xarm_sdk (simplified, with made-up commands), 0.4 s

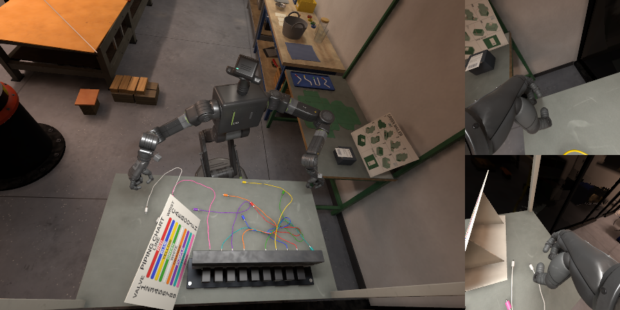R 307 -602 1086, 34 13 -93, 36 -93 0, 14, tips 18 26 106, 17 68 108, 6 44 74, -10 40 66, -22 40 59. L 544 305 964, 31 -20 -93, -25 -96 12, 14, tips 17 -27 106, 17 -68 108, 6 -44 74, -10 -41 66, -21 -39 60. Base. Camera 827 -514 2057, -48 32 -81, 36 92 15
right.set_servo_cartesian([306.5, -602.2, 1086.0, -180.0, -21.2, 21.1])
right.set_gripper_position(128)
right.move_thumb(17.6, 26.2, 106.3)
right.move_index(17.5, 67.8, 107.5)
right.move_middle(6.3, 43.6, 74.1)
right.move_ring(-9.9, 40.1, 66.0)
right.move_little(-21.6, 39.6, 59.5)
left.set_servo_cartesian([544.3, 304.6, 964.1, 172.8, -20.2, -12.1])
left.set_gripper_position(124)
left.move_thumb(17.5, -26.6, 106.0)
left.move_index(17.4, -67.6, 107.8)
left.move_middle(6.0, -43.7, 74.0)
left.move_ring(-9.9, -40.6, 65.7)
left.move_little(-21.0, -39.3, 59.5)
base.move(0.0, 0.0, 0.0)

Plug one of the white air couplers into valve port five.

right.set_servo_cartesian([298.3, -630.3, 1008.9, -180.0, -21.0, 2.9])
right.set_gripper_position(130)
right.move_thumb(17.2, 26.4, 106.8)
right.move_index(17.2, 67.5, 107.7)
right.move_middle(6.3, 43.9, 74.1)
right.move_ring(-10.0, 40.0, 66.0)
right.move_little(-21.3, 40.0, 58.7)
left.set_servo_cartesian([544.2, 304.7, 964.2, 172.7, -20.2, -12.1])
left.set_gripper_position(128)
left.move_thumb(17.3, -26.3, 105.8)
left.move_index(17.2, -68.1, 107.8)
left.move_middle(5.8, -43.9, 73.5)
left.move_ring(-10.0, -40.5, 64.9)
left.move_little(-21.4, -39.3, 58.9)
base.move(-0.1, 0.1, 0.0)
